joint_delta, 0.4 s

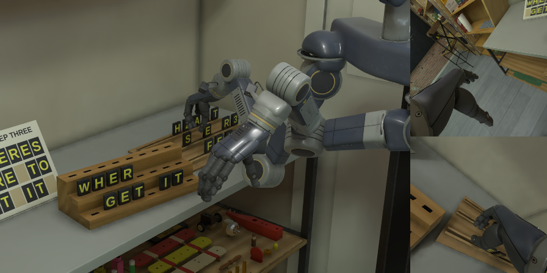R joints 28 30 41 118 -14 -98 -14, 273 -564 129, 3 -7 -100, 41 -91 8, 20, tips 15 29 125, 24 65 126, 6 65 125, -10 40 66, -21 39 59. L joints -56 77 53 104 -60 -98 -32, 505 114 261, 0 0 -100, -100 0 0, 96, tips 15 12 123, 21 -106 124, 4 -106 125, -13 -107 122, -28 -104 102. Torso joints 561. Base. Camera 1078 1219 843, -40 -85 -36, -91 42 2

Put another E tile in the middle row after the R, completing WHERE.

R657533554451607484327501t500500500i500500500m500500500r500500500l500500500 B500500500
